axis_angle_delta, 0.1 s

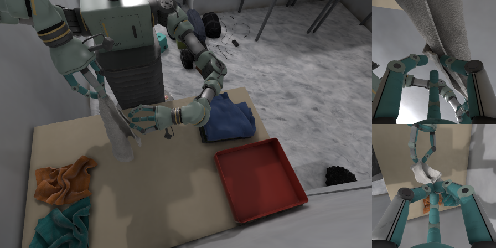R 538 -80 469, 30 19 -94, 82 -56 15, 2, tips 0 -6 146, 9 2 143, -9 6 145. L 538 -26 279, -23 -96 -17, 97 -24 0, 25, tips 0 20 146, 18 -10 147, -18 -10 147. Base. Camera 886 49 897, -41 16 -90, 27 96 5

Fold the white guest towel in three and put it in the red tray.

right position: 0.0 0.0 0.0; rotation: -0.15 -0.38 0.91 0.1; gripper: 2.4; thumb: 0.0 2.5 -1.8; index: -2.5 -1.1 -2.0; middle: 2.9 -1.7 -2.4
left position: -0.6 -0.3 -0.4; gripper: 1.4; thumb: 0.0 -0.5 0.0; index: -0.5 0.3 0.0; middle: 0.5 0.2 0.0
base: 0.0 0.0 0.0
